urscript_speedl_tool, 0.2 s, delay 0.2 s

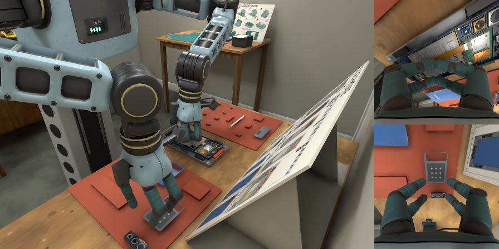R -72 341 290, 0 100 0, 75 0 -66, 39, tips 19 -28 131, 19 27 131, -19 27 131, -19 -28 131. L -16 391 559, -14 99 -5, 36 0 -93, 0, tips 19 5 108, 19 -7 108, -19 -6 109, -19 6 109. Base. Camera 405, -1 51 86, 100 2 0

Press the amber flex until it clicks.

speedl(in_tool([0.000, 0.000, 0.000, 0.00, 0.00, 0.00]), a=5) # right
rq_move(167) # right
set_thumb([0.000, 0.000, 0.000]) # right
set_index([0.000, 0.000, 0.000]) # right
set_middle([0.000, 0.000, 0.000]) # right
set_ring([0.000, 0.000, 0.000]) # right
speedl(in_tool([0.000, 0.000, 0.000, 0.00, 0.00, 0.00]), a=5) # left
rq_move(255) # left
set_thumb([0.000, 0.000, 0.000]) # left
set_index([0.000, 0.000, 0.000]) # left
set_middle([0.000, 0.000, 0.000]) # left
set_ring([0.000, 0.000, 0.000]) # left
set_base([0.000, 0.000, 0.00])
